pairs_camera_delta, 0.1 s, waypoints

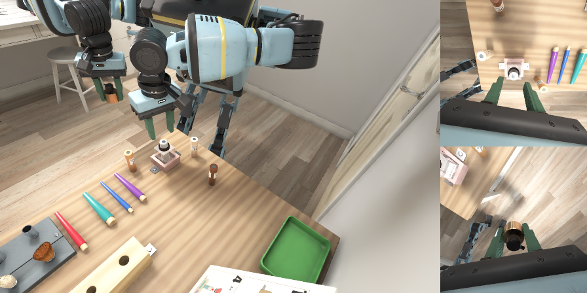R -319 -149 648, -10 69 72, -97 10 -23, 37. L -155 -41 578, -9 69 72, -78 40 -49, 42. Base. Camera 520, 10 -70 -71

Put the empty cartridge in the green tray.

R: position x=+0 y=+0 z=+0 rotation rx=-0.4 ry=-0.1 rz=-0.4 grip=-9 | L: position x=+0 y=+24 z=+20 | base forward=+0 left=-1 turn_left=+0.0
